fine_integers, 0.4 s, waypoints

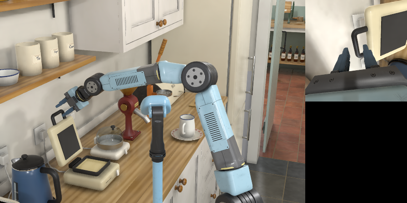R 278 809 1236, 0 80 -60, 0 -60 -80, 37. Camera -1125 -168 1855, 88 34 -33, 36 -93 -1
27849,80938,123589,-22177,-46,44,3658

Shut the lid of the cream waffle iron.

27936,84335,121140,-22108,-55,38,3358
